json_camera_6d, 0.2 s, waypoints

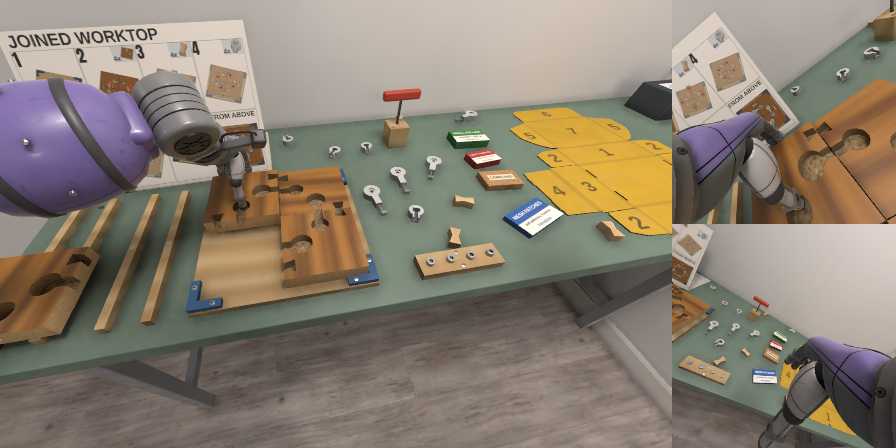R 377 -64 182, 0 66 75, -2 -75 66, 96, tips 15 -12 123, 21 106 124, 4 106 125, -13 107 122. L -184 -73 507, -1 65 76, 18 74 -64, 76, tips 15 -2 125, 23 -93 125, 7 -93 125, -10 -43 57. Base. Head -11 49. Camera 378, 0 -66 -75
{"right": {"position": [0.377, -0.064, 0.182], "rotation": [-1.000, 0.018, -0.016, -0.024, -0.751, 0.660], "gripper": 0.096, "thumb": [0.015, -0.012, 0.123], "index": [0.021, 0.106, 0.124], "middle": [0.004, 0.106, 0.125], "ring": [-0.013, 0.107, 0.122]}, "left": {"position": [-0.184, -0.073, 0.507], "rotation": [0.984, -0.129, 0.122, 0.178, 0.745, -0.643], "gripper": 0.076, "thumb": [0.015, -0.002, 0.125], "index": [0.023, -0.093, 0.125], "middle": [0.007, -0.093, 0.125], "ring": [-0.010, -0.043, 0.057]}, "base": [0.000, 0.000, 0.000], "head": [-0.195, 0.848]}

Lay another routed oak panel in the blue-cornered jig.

{"right": {"position": [0.377, -0.064, 0.182], "rotation": [-1.000, 0.018, -0.016, -0.024, -0.751, 0.660], "gripper": 0.096, "thumb": [0.015, -0.012, 0.123], "index": [0.021, 0.106, 0.124], "middle": [0.004, 0.106, 0.125], "ring": [-0.013, 0.107, 0.122]}, "left": {"position": [-0.183, -0.068, 0.512], "rotation": [0.984, -0.129, 0.122, 0.178, 0.744, -0.644], "gripper": 0.062, "thumb": [0.018, -0.048, 0.117], "index": [0.022, -0.068, 0.124], "middle": [0.006, -0.070, 0.122], "ring": [-0.010, -0.043, 0.057]}, "base": [0.000, 0.000, 0.000], "head": [-0.195, 0.848]}
